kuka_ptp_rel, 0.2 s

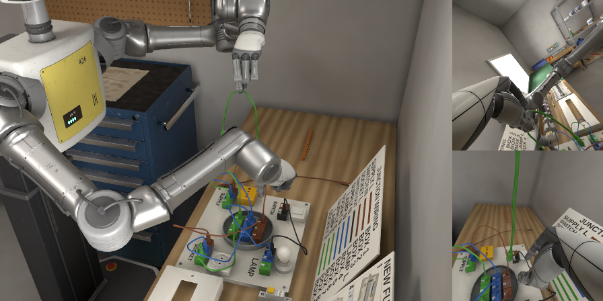R joints 61 31 -50 88 84 -64 7, 667 22 205, -30 19 -93, 54 84 0, 16, tips 15 28 134, 16 73 136, 7 47 80, -11 43 71. L joints 67 51 -31 116 98 -65 -1, 589 38 473, 8 -34 -94, -20 92 -34, 0, tips 19 -46 123, 20 -58 124, 7 -49 67, -11 -47 60. Torso joints 800. Base. Camera 912 -895 966, -30 77 -56, 94 35 -3

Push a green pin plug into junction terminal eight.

R: PTP_REL {A1 -0.27, A2 0.63, A3 0.10, A4 3.97, A5 -1.41, A6 0.17, A7 3.39}
R: GRIP(19.6)
L: GRIP(0.4)
